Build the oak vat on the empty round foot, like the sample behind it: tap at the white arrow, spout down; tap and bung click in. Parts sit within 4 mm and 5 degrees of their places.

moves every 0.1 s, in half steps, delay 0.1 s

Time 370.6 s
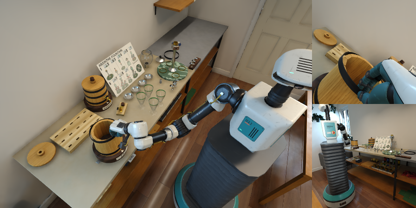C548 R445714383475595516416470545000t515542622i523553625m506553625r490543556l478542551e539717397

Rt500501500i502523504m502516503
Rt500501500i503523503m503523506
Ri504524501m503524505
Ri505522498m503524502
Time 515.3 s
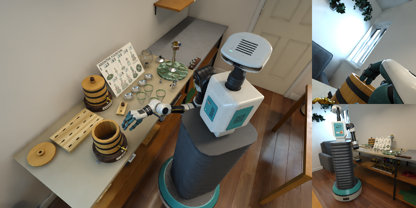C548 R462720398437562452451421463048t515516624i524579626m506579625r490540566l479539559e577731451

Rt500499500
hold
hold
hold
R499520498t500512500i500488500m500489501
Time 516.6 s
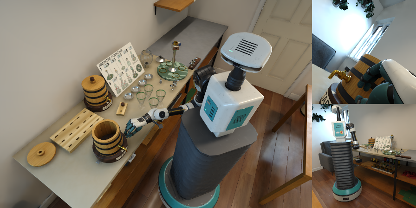C548 R460743398437561452451421463002t516541621i523556623m506558623r490540565l479539558e577730455

R499510498
Ri501504501r500500501
Rt500498501
Ri497492500m498492501
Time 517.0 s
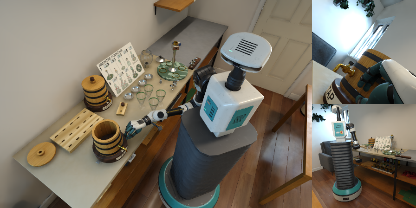C548 R459745398437561452451421463016t515531624i524562625m506562625r490540566l479539560e576730455

Ri496479491m499480489
Ri497479491m500480488
Ri499486492m501481486
Ri499492493m501484485
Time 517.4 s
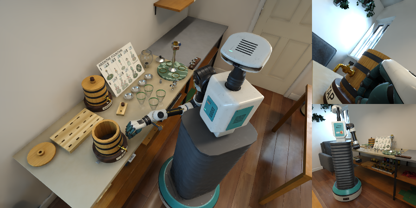C548 R459745398437562452451421463000t515531624i520541617m505540613r490540566l479539560e576730455

Ri499494494m500486484
Ri499495494m500490487
Ri499495493m500494488
hold
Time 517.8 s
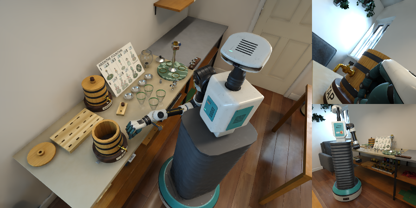C548 R459745398437562452451421463000t516527625i519536611m505529601r490540566l479539560e576730455

Ri500496493m500497490
Ri500496493m500498490
Ri500496492m500498490
Ri499496492m500499491
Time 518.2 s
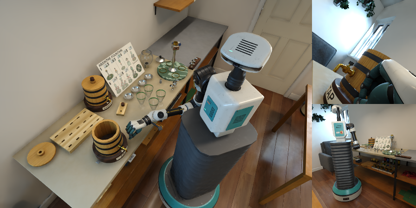C548 R459745398437562452451421463000t516527625i519534605m505528591r490540566l479539560e576730455

R498498499i499496492m500500492
R488504495499500502500i499496492m500501492
R477510494495500506500i500497491m501501492
R470512492494500508500m501501492
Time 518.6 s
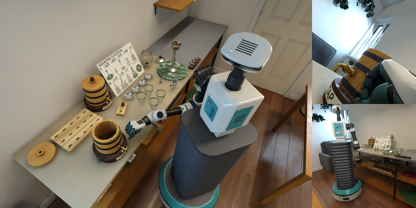C548 R457747398436560451453420464000t515527625i519532598m505529582r490540566l479539560e574730456

R469510495495500506500i500497492m501502493
R475504495497500503500i500498491m500502493
R481500493m500503494
R486498494i500498491m500503494
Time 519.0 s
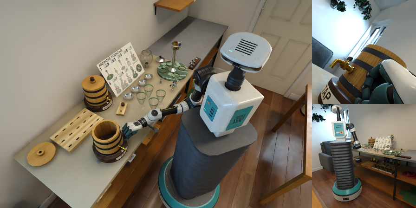C548 R452748397435556450455417466000t515528625i519532590m506532573r490540566l479539560e567730458

R486496494i500499492m500504495
R486494494i500499492m500504495
R488492493i500500493m500505496
R488490493i500501493m500504496
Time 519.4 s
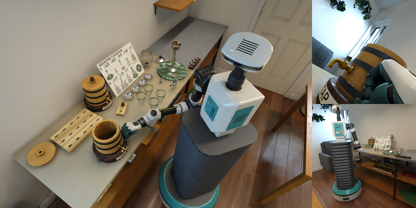C548 R451748397435557450454418466000t517526625i519531581m506538566r490540566l479539560e566730457

R487488491501500502500i500502494
R489488491t498506499i500503495
Rt497507499i500503495
Rt498508499i501503495
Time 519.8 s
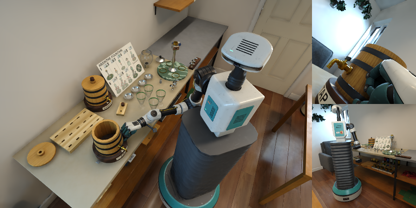C548 R451747397435557450454418466000t517524625i519534574m506540564r490539565l479539560e567730456

Rt498509498i501503495
R489490493i501504495
R489488493t498510498i500504495
R489484493i500504496
R491482492t498511498r500501502
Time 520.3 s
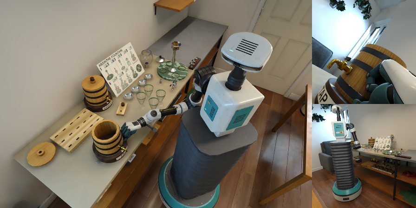C548 R451747397435557450454418466001t517524625i520540565m506540564r490539565l479539560e567730456

R491480492
Rt497511498
hold
hold
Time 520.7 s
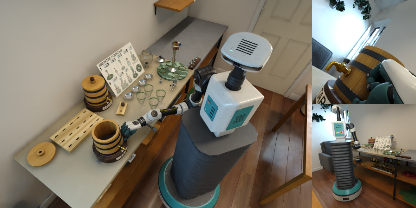C548 R451745397435557450455418466001t518524625i520541564m506540564r490539565l479539560e567730456

Rt497511498
R494492493
R510488497t497512498
R530482503
R548462513503500497500t499506499r500501500
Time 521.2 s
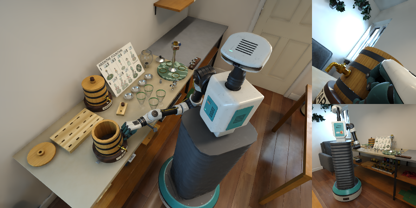C548 R453744397434556450455417466000t515531625i520542564m506540564r490540567l479539560e570730456

R554448526504502493500
R534452538507506488500
R511470549511510480500t500499500
R496480556514512477500
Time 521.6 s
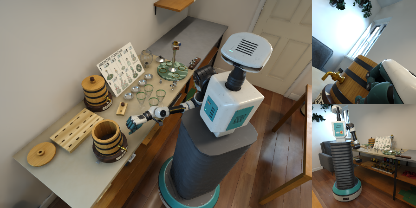C548 R460736405438564455447423464000t515532625i520542564m506540564r490541566l479539560e578728459

R491484561515518474500
R490484572515528474500
R491484582516538476500
R494484583514546485500
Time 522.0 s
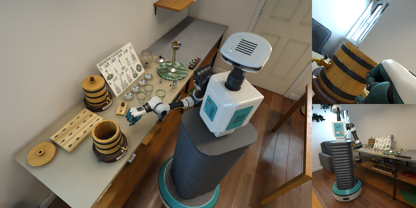C548 R459733420444578472429438468000t515531624i520542564m506540564r490541566l479539560e576725468

R495486581511554495500
R497488559507550508500
R499492538503542518500
R502494520503534522500
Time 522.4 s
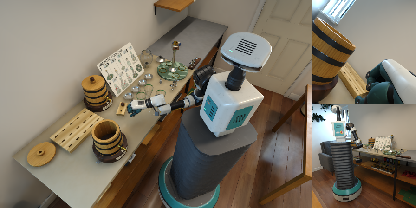C548 R458731434438578493423438487000t515531624i520542564m506540564r490541566l479539560e578725468

R504494507500526527500
R508494493498518528500
R510496484498512528500
R511494480499508530500
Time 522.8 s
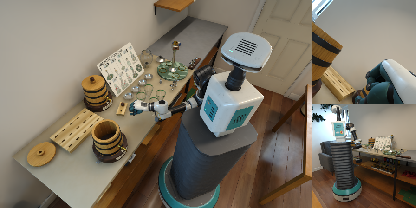C548 R459730435424564505436423501000t515531624i520542564m506540564r490541566l479539560e583725465

R510494476499504530500
R511496476497500526500
R507496483496498516500
hold
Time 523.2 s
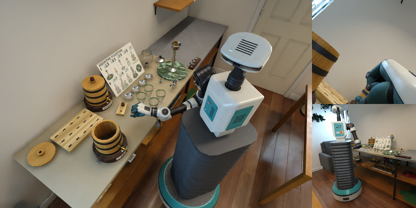C548 R461729431414551506449414503000t515531624i520542564m506540564r490541566l479539560e584725466

R499496496
hold
B500501502
B499508513
B496518530
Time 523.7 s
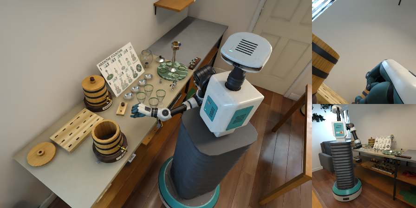C548 R461729430414550505450413503000t515531624i520542564m506540564r490541566l479539560e583725465

B493527547
B492531554
B494529548
B496520533
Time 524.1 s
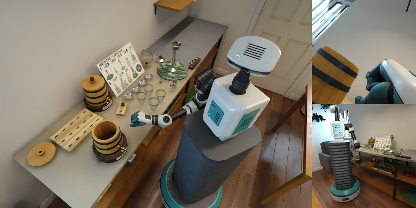C548 R463729408414550495450413497000t515531624i520542564m506540564r490541566l479539560e581725457

R495502506500500500500 B498508514
hold
hold
hold
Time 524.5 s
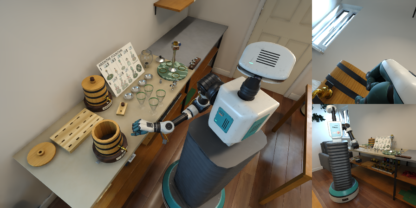C548 R465729397414550490450413495000t515531624i520542564m506540564r490541566l479539560e579725453

hold
hold
hold
hold
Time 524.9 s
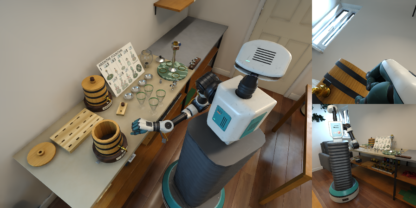C548 R465729397414550490450413494000t515531624i520542564m506540564r490541566l479539560e580725453

hold
R499520498
R499544498
R493566498
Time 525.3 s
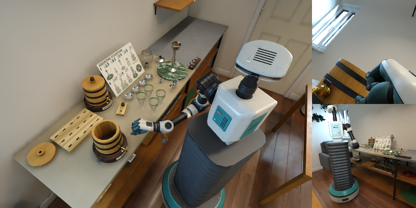C548 R465731397414550490450413495000t515531624i520542564m506540564r490541566l479539560e579725452

R487572498
R475562495
R467546495
R463528495
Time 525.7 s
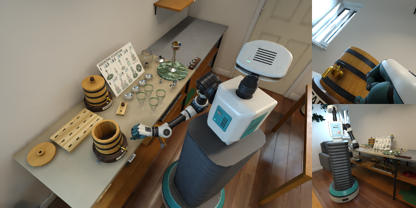C548 R462744397414550490451413495000t515531624i520542564m506540564r490541566l479539560e576726451

R467520495
R480508496
hold
R499498498
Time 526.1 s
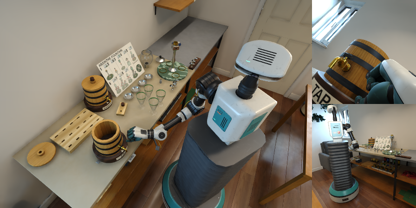C548 R456749396414550490451413495000t515531624i520542564m506540564r490541566l479539560e570727448

R501498498
R499498498
R493498496
R484498494
R481498493499498498500
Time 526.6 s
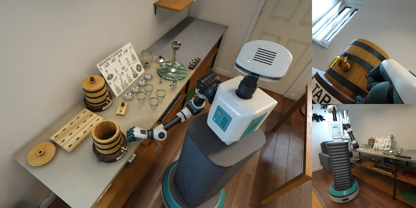C548 R455749396414550490450413495000t515532624i520542564m506540564r490541566l479539560e569728448

R484498494
R489496497
R493492498
R493490498
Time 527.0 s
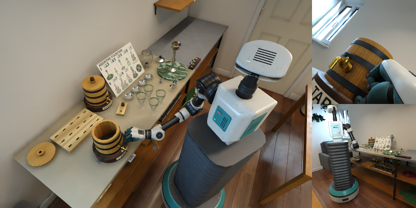C548 R452748395414551489450414494000t515531625i520542564m506540564r490541566l479539560e567728448

R493490498
R493488498
R495488497
hold
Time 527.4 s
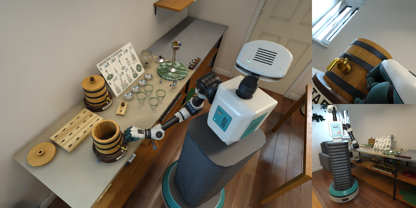C548 R452747395415551489449414494000t516527625i520542564m506540564r490541566l479539560e567728448

hold
hold
R495490497
R494488495
R493486496
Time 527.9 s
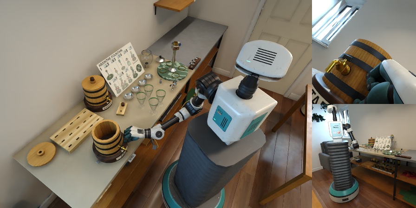C548 R451746395415551489449414494002t515524626i520542564m506540564r490541566l479539560e567728448

R493486496
hold
hold
hold
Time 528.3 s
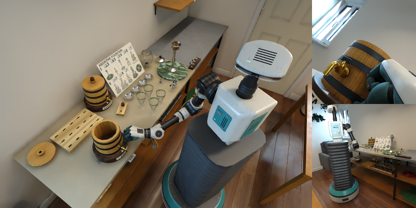C548 R451746395415551489449414494005t515521626i520542564m506540564r490541566l479539560e567728448

hold
R495492497501500504500
hold
R495492497499502504500
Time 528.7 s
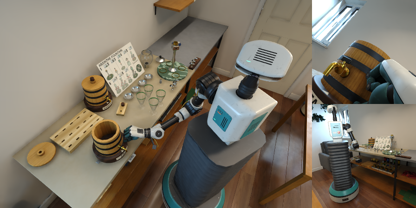C548 R451745395415551490450414494005t515521626i520542564m506540564r490541566l479539560e567728448

R495494497500502506500
R495494497500500506500
hold
R495494497499500504500
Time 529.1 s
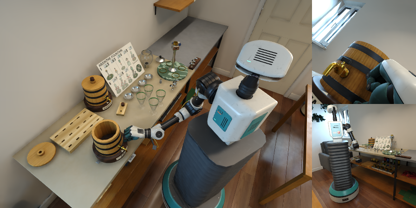C548 R451745395413549490451413494004t515522626i520542564m506540564r490541566l479539560e567728448

R495494497500500506500
R495494497500500506500
R493492496500500506500
hold
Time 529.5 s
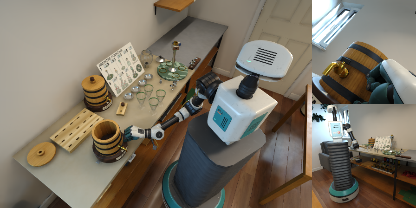C548 R451745395412547490454412494004t514522626i520542564m506540564r490541566l479539560e566728448

R494492495500500506500
hold
R493494498500500506500
R493494498
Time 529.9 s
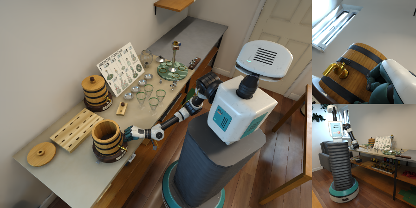C548 R452745395411545489456411494004t514521626i520542564m506540564r490541566l479539560e566728448

R493494498500500506500
hold
R493494496500500506500
R493492496
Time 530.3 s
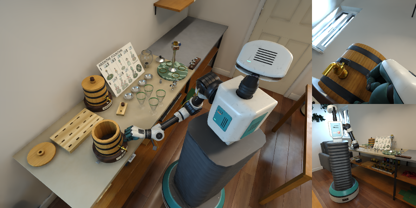C548 R452745395410543489457410494004t514521626i520542564m506540564r490541566l479539560e566728448

R493492496498500507500
hold
R493492496500500506500
R493492496500500506500
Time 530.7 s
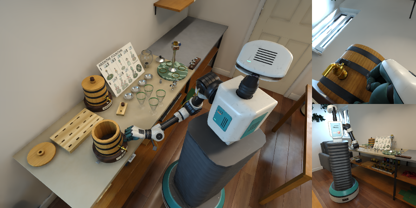C548 R452744395409541489459409495005t514521626i520542564m506540564r490541566l479539560e566728448

hold
R493492498500500506500
hold
hold
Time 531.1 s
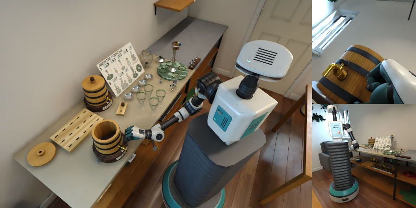C548 R452744395409539489461408495005t514521626i520542564m506540564r490541566l479539560e566728448

R493494496499500504500
hold
hold
R495494497
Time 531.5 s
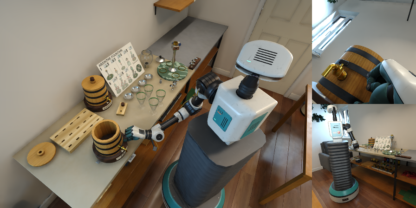C548 R452744395408538489462408495004t514521626i520542564m506540564r490541566l479539560e565728448

R499494498
R503494497
R505494496
R510494497
R512496498
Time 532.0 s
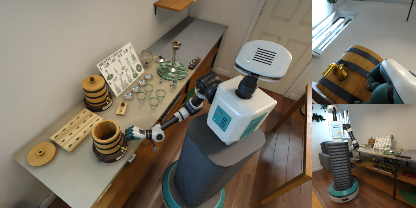C548 R453744395408537489463407495001t514525625i520542564m506540564r490541566l479539560e566728448

R516502499
R517506501
R511504501
R504502499
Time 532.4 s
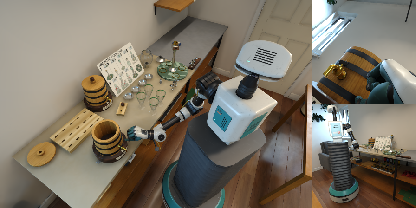C548 R456745396408537489463407495000t515531624i520542564m506540564r490541566l479539560e569727449

hold
hold
R495506497
R491514497
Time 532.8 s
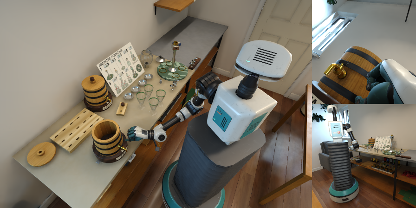C548 R455745396408537489463407495000t515531624i520542564m506540564r490541566l479539560e568728448

R486516496
R486510496
R489500497
R493492498
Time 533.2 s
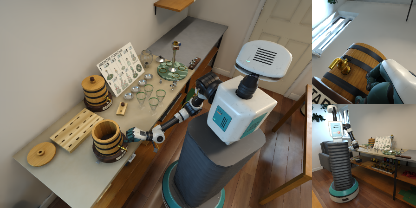C548 R453748395408537489463407495000t515531624i520542564m506540564r490541566l479539560e566728447

R496488499
R495486497
R495484497
R495482497
